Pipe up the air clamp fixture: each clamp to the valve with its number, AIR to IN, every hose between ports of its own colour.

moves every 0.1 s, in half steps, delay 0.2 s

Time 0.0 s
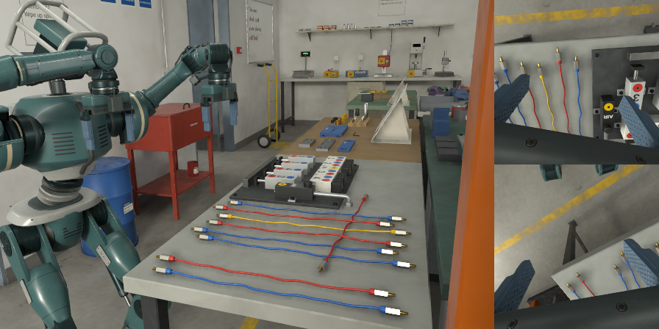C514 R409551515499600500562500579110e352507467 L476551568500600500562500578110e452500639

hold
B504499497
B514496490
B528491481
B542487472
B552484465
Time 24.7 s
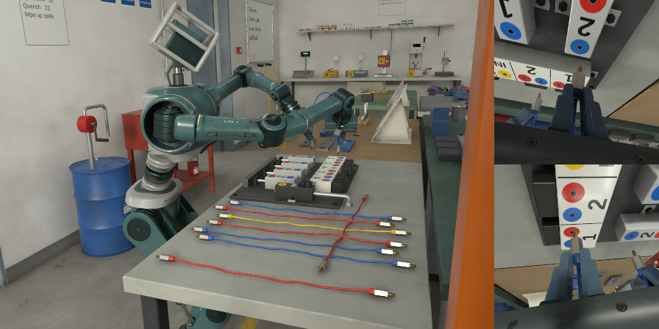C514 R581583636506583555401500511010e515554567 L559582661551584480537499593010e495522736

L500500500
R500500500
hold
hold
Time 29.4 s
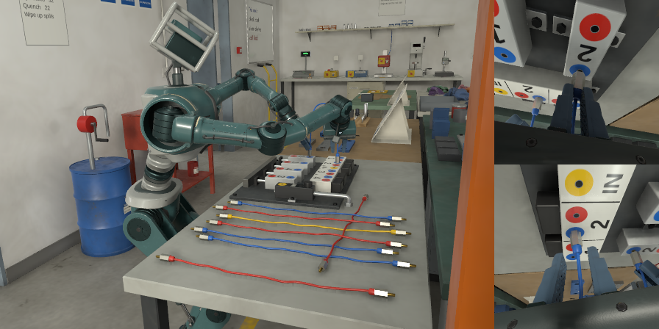C514 R580586631509583554401503512028e514558559 L557591660552583480537499593011e497525736

R500476493 L499550502
L499552502e512524497
L499550502
R507506500 L499546502
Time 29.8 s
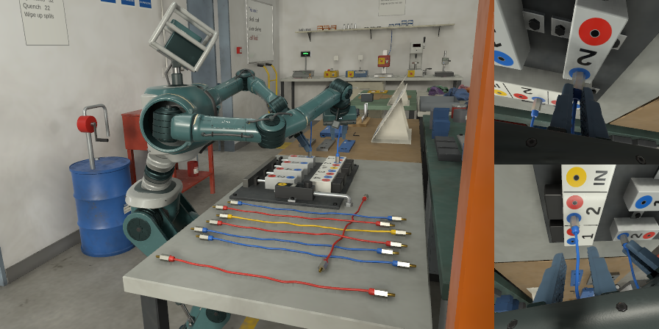C514 R578574626509583554401504511028e515552556 L557593660555581480537498593011e497526736

L500526500e508512496
L500506500
L500502500
hold
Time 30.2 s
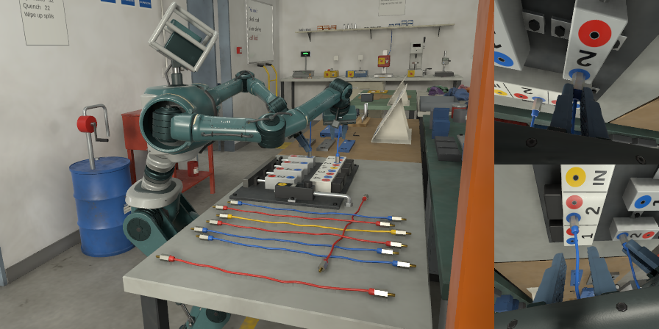C514 R578574625509583554401503512028e515552556 L557593660555581480537498593011e497528737

hold
hold
hold
hold
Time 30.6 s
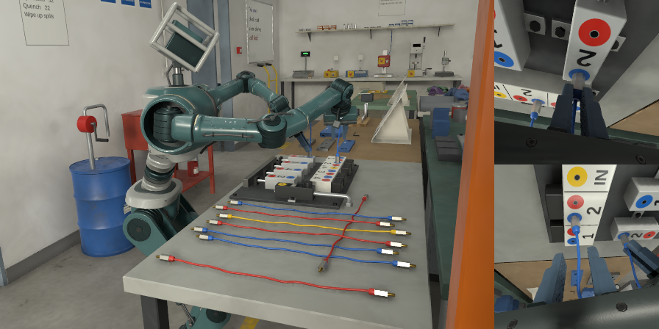C514 R579574626509583554401503512028e515552556 L557593660552583480537499593011e497528736

hold
R501502498
hold
hold
R500502500
hold
L500502500500500500517
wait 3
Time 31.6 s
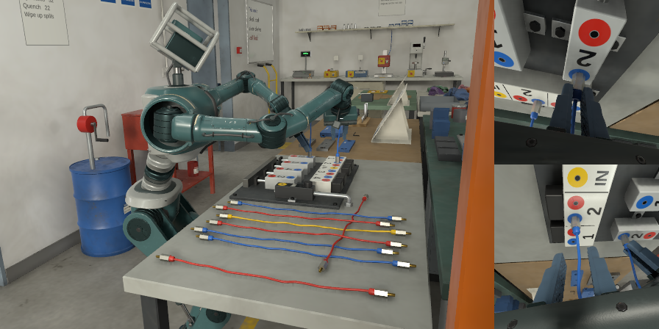C514 R579574625509583554401503511028e515552556 L557593660552583480537499593016e497528736

hold
hold
R502502497497496498500 L496490502
R503504492492492494500 L489476504
R506508482484484488500 L474450501501498506500
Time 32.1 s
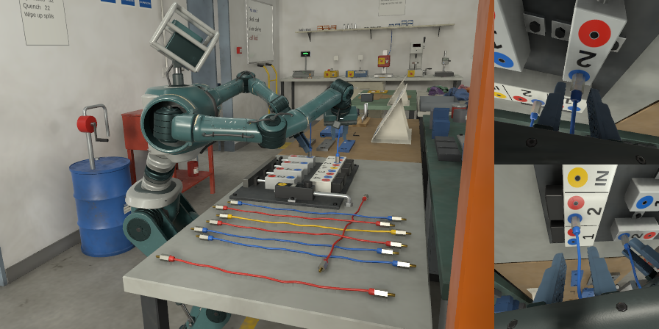C514 R579574625509583554401503511028e515552556 L557593660552583480537499593028e497528736

R509514469476474482500 L456422494502498517500
R514518458468466476500 L441416472506496532500
R516520452463460472500 L429432441511494549500
R519520452462458471500 L420456414514492561500e560428402
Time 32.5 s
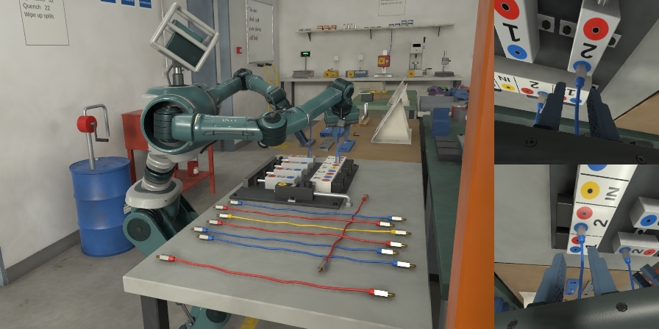C514 R580576622510588546401512499028e515550556 L551583660548586481536500593028e494524737

R520520450461460472500 L413478400514492564500e565444386
R520518450462460471500 L408492397514492564500e564468383
R521516453462460471500 L403500396513492565500e561488381
R521516453462460471500 L405498394513492565500e556504381
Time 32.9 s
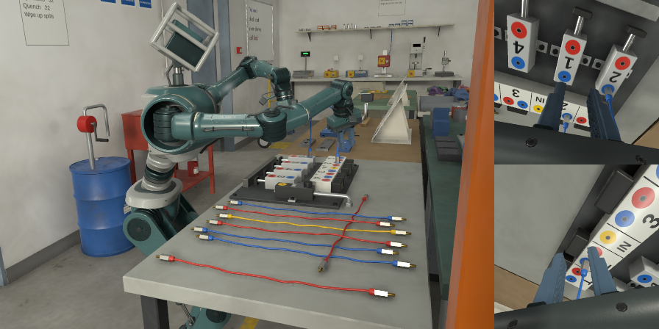C514 R584580611519595525410527465028e515547555 L535572645511599492529504595028e504511720

R521516453462460471500 L405498394513492563500e550520382
R522516454461460472500 L406496396513490563500e542534386
R521514456461460472500 L406494396514490564500e533544387
R523514457462460471500 L409490398513492563500e527554389
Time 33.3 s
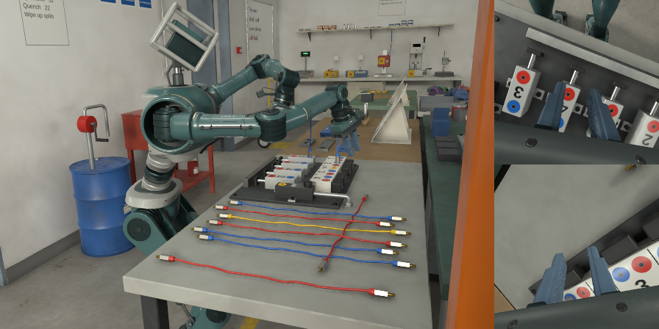C514 R589584601535594506433530432028e514547549 L515572623466594503521505598028e516511694

R521512456463460472500 L414488402511492559500e518558401
R522512459463460472500 L431490419510492550500e511556420
R519512462465462473500 L451494445506494535500e505542444
R516510469471470478500 L475498471504496518500
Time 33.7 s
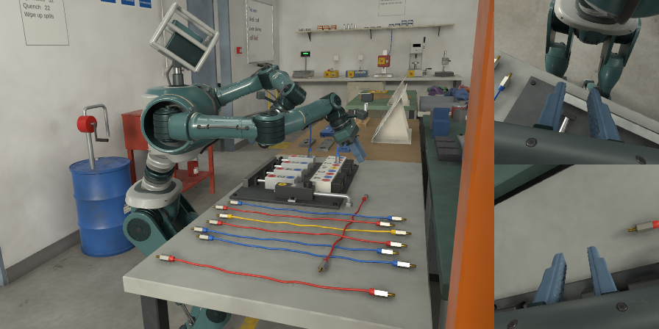C514 R593587592554584494462518409028e512548541 L496570602428569508513502599028e521522670

R511506479481480485500 L491498488
R507502488489488491500 L498500499499500502500
hold
hold
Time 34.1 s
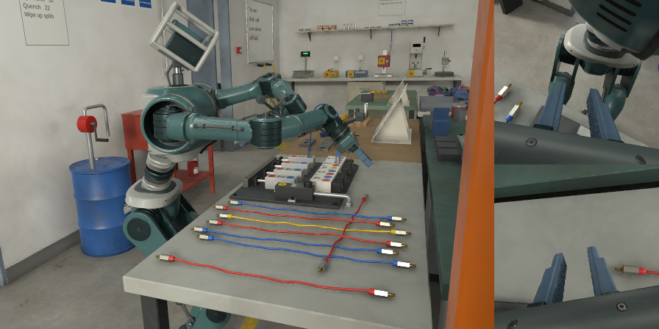C514 R597589585568573491486502401028e509549534 L489569594417556508509500600028e522527662

hold
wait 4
B500499499
B501495496
B502490492
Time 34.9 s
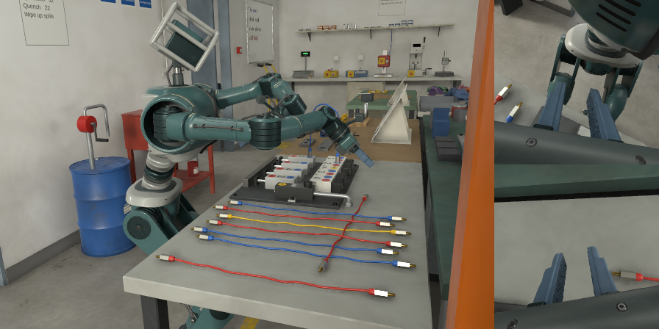C514 R597589585569572491488500401028e509549533 L489569594417556508510500600028e522528663

B503484488
B504479484
B505474480
B505471477
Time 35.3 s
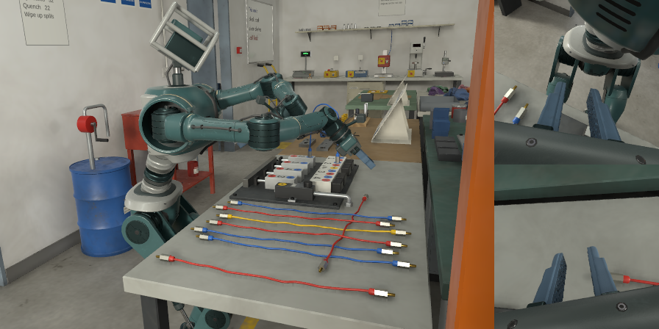C514 R597589577569572490486500401028e507549528 L489569589418556510512500599028e523528657

B506468474
R500498500 B506465472
B506463471
B506463471
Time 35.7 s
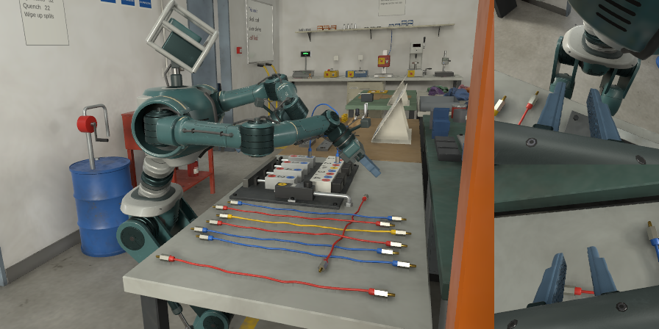C514 R594589554568572485479500402028e502549510 L487569573418556515518500598028e526528638

B507463471
B507464471
B506466472
B505468475
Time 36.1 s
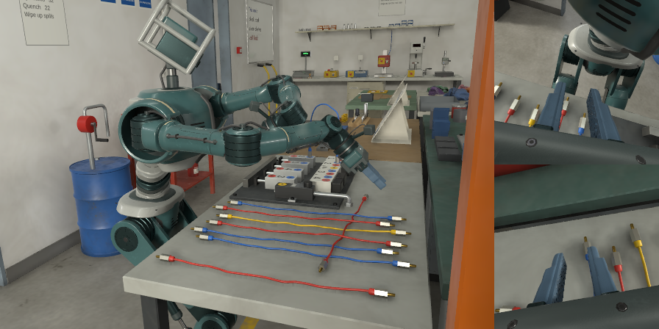C514 R589589524567571480471500404028e493549489 L484569552420556522527500596028e528528614

B505471478
B505475480
B504480483
B503485488
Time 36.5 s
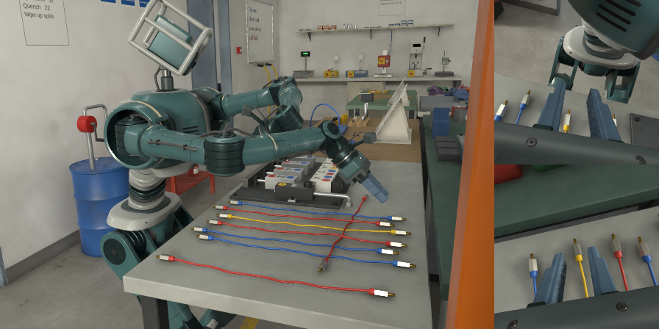C514 R581589498565571475464500407028e483549470 L479569534422556528534500594028e528528592

B502490492
hold
hold
hold
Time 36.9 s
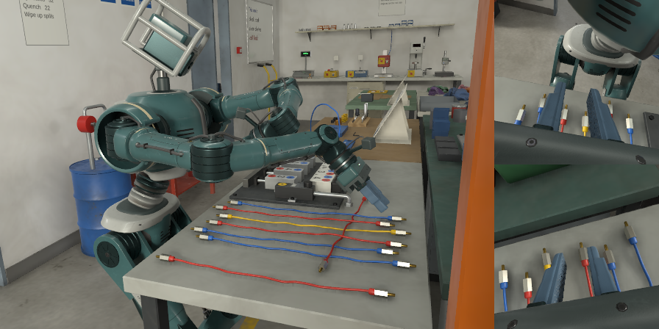C514 R577589485564572472460500408028e478549461 L476569525423556531538500592028e528528581

hold
hold
hold
hold
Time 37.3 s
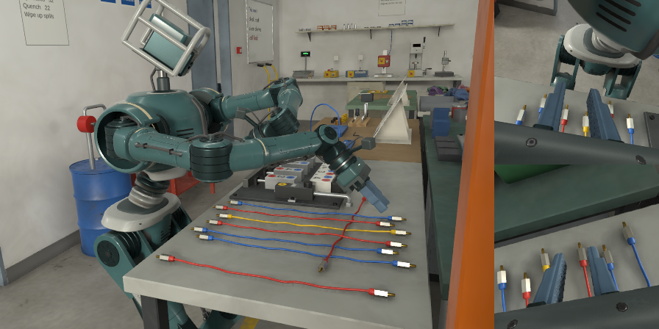C514 R577589485564572472460500408028e478549461 L476569525423556531538500592028e528528581

R501520498 L500514500
R504542495500498500500 L500534497
R502554497 L499564494
R500548497 L500588493e501544486
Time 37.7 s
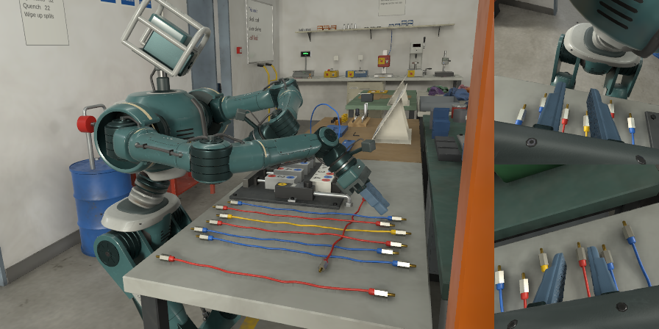C514 R577592485564572472460500408028e478549461 L476571525423556531538500592028e528528581

R500530500 L499600494501498498500e499548484
L501598496e499548489
R500500500 L500574497
L500546500
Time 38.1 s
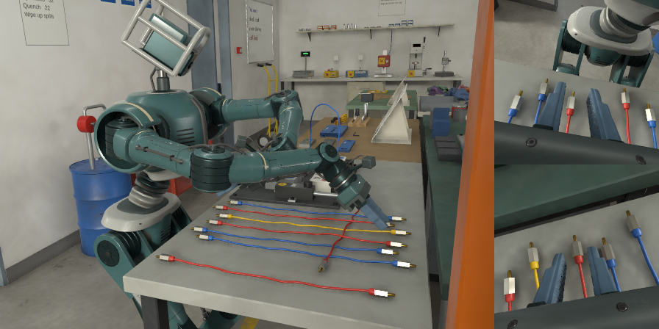C514 R577600484564572472460500408028e477554461 L476589524423556531537500593028e528537578

L500520500
L500506500
hold
hold
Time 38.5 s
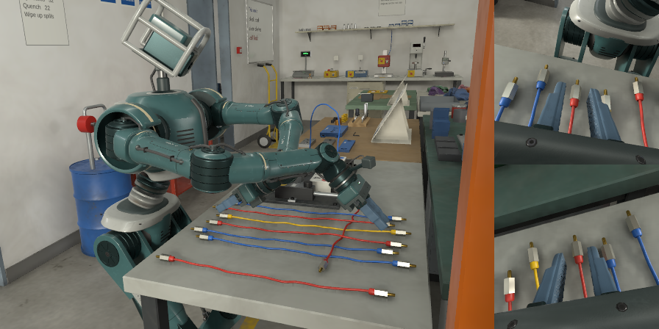C514 R577600484564572472460500408028e477554461 L476598524423556531537500593028e528544577

R503510500 L498508503
R507522500500500503500 L495522506
R510540500 L494540508
R511550499 L493550510
R507546498 L494544508
R503530500 L498532503498500499500
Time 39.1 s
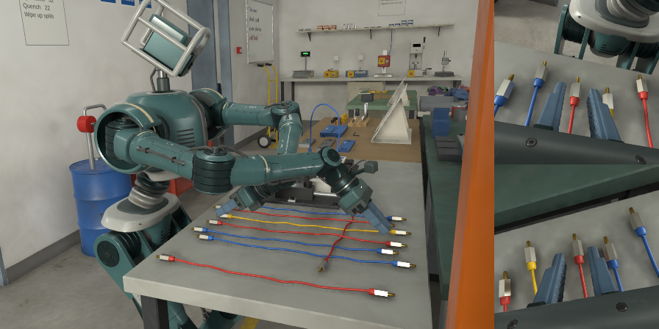C514 R579604484563572473460500408028e478556463 L475602525423556531537500593028e528546577

R502516501 L500516500e498504496
R500506500500498500472 L500508500500500500472e498496499
hold
R500500500500500500500
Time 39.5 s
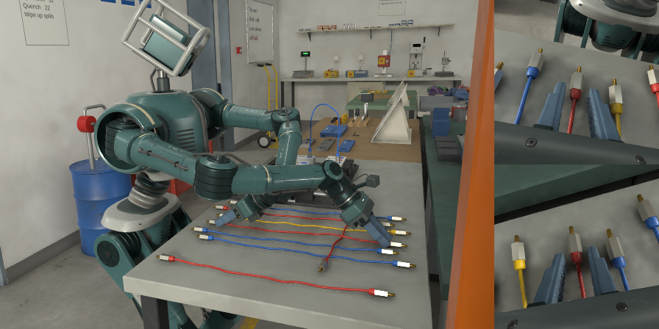C514 R580611484563572473460500408028e479560464 L475610526423556531537500593028e528550577

hold
hold
hold
hold
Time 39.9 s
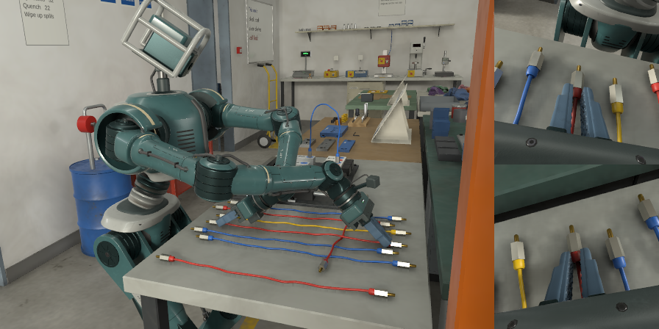C514 R580611484563572473461500408011e479560464 L475610526423556531537500593011e527550576

hold
R499486502 L503488500
R496468502504504501500 L506472499500500497500
R495448506519516505500 L512450504494502491500
R495438514533526510500e510466507 L521430511489504481500
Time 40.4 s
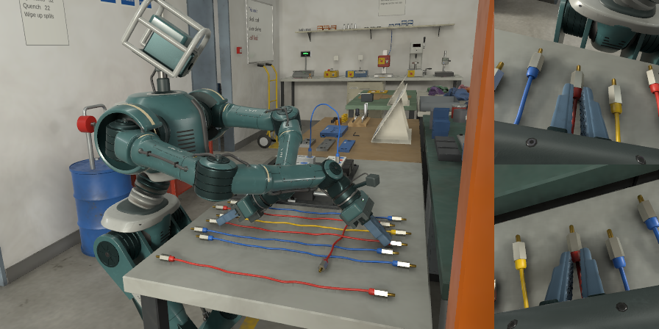C514 R580610484563573473461500408011e479560464 L475608526423556531537500593010e528549577

R495434516540532510500e513466513 L534414518483504472500
R497436518544536511500e515470517 L542410527481504465500
R498442516546538512500 L556422538478506460500
R499442522546536512500 L572438550477508457500
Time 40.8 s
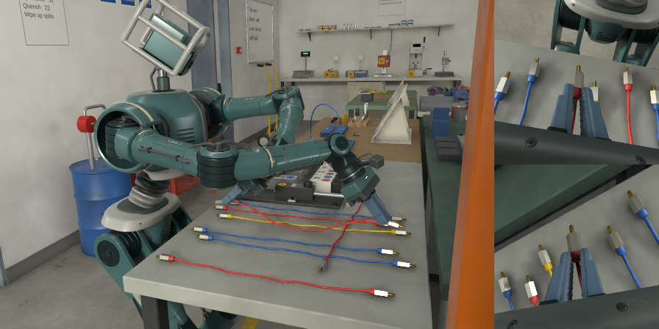C514 R578596487554582480443518420011e480554465 L480593528434570527540503592010e530535582

R499448527544536511500 L585460557477506457500
R500458536544536511500 L593482563479506459500e497442599
R503472545546538512500 L596496569479506461500e495456602
R507480553546538512500 L596500569481506463500e493470605
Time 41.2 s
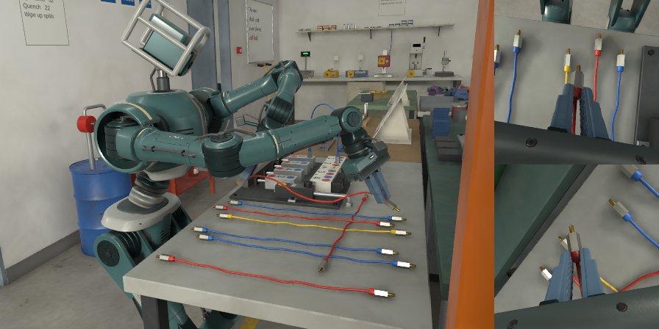C514 R578585492542590496422534448011e484549470 L496582539460591515545505589010e531515600

R508490562544536511500 L596502569481506463500e490482606
R509496567544536511500 L596500569481504463500e484492606
R511500571546536512500 L598500570480504460500e480500608
R510498573546536512500 L598500570480506460500e477510609
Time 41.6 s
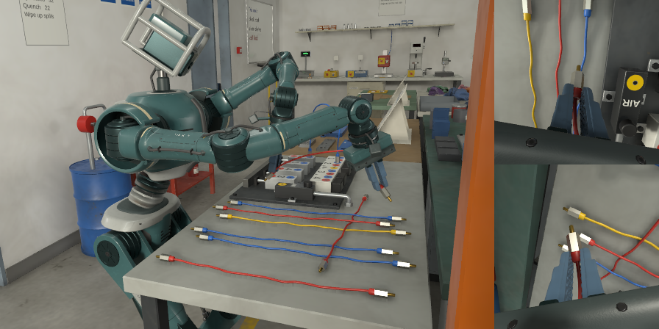C514 R580581504536592516409538484011e488547477 L517582554487599501551506586010e529508622

R511498571544538511500 L596498569481506463500e473522608
R512498570544538511500 L596496569481504463500e469534607
R512496570547536511500 L597496571482504461500e463544605
R513496568546536510500 L595496570481504463500e461562601
